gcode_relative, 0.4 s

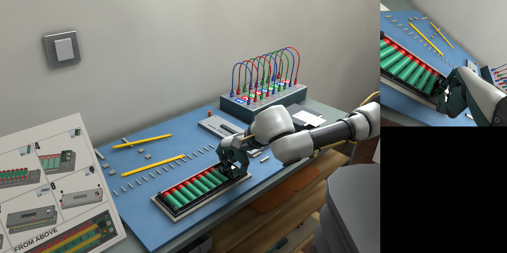R 263 -403 31, 2 -1 -100, 63 -78 1, 12, tips 17 27 106, 18 66 105, 6 43 74, -10 40 66, -22 39 60. Base. Camera 356 305 595, 2 -86 -51, -100 -2 -1

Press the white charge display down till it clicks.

G91 G1 X6.7 Y-8.1 Z27.4 A-0.9 B-0.5 C-1.6 S10.1
M100 (thumb) 0.6 2.1 0.0
M100 (index) 0.7 -2.6 -1.1
